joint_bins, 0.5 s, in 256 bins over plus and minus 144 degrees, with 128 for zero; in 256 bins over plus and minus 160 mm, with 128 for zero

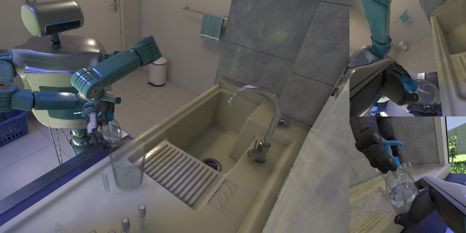R joints 101 -17 -108 102 -164 82 -5, 415 255 60, 28 82 -50, 96 -28 6, 75, tips 14 6 124, 20 100 126, 3 92 126. L joints -40 145 56 90 145 -112 -141, 416 248 171, 0 0 -100, 99 -12 0, 42, tips 15 -18 124, 21 -75 125, 4 -75 125. Torso joints 238. Camera 1113 383 687, -80 14 -59, 11 99 8

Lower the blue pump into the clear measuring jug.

128 128 128 128 128 128 128 158 128 128 128 128 128 128 128 128 128 128 128 128 128 128 128 128 54 128 121 128 128 136 128 128 135 128 128
